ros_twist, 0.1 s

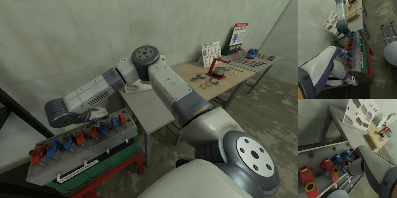R 513 -64 121, 0 0 -100, 45 -89 0, 4, tips 15 34 124, 16 61 125, 6 45 63, -10 43 56, -22 42 51. L 409 285 320, 1 0 -100, -34 94 0, 96, tips 15 12 123, 21 -106 124, 4 -106 125, -13 -107 122, -28 -104 102. Base. Head -40 40. Camera 115 -54 550, 59 -49 -64, -64 -77 0

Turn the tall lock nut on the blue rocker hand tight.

right_twist: {linear: {x: -0.003, y: -0.008, z: 0.002}, angular: {x: -0.02, y: 0.04, z: 0.70}}
right_gripper: {position: 0.006}
right_thumb: {thumb_x: 0.000, thumb_y: -0.030, thumb_z: 0.000}
right_index: {index_x: -0.001, index_y: 0.014, index_z: 0.001}
right_middle: {middle_x: 0.000, middle_y: 0.000, middle_z: 0.000}
right_ring: {ring_x: 0.000, ring_y: 0.000, ring_z: 0.000}
right_little: {little_x: 0.000, little_y: 0.000, little_z: 0.000}
left_twist: {linear: {x: 0.000, y: 0.000, z: 0.000}, angular: {x: 0.00, y: 0.00, z: 0.00}}
left_gripper: {position: 0.096}
left_thumb: {thumb_x: 0.000, thumb_y: 0.000, thumb_z: 0.000}
left_index: {index_x: 0.000, index_y: 0.000, index_z: 0.000}
left_middle: {middle_x: 0.000, middle_y: 0.000, middle_z: 0.000}
left_ring: {ring_x: 0.000, ring_y: 0.000, ring_z: 0.000}
left_little: {little_x: 0.000, little_y: 0.000, little_z: 0.000}
cmd_vel: {linear: {x: 0.000, y: 0.000}, angular: {z: 0.00}}
head: {pan: 0.00, tilt: 0.00}
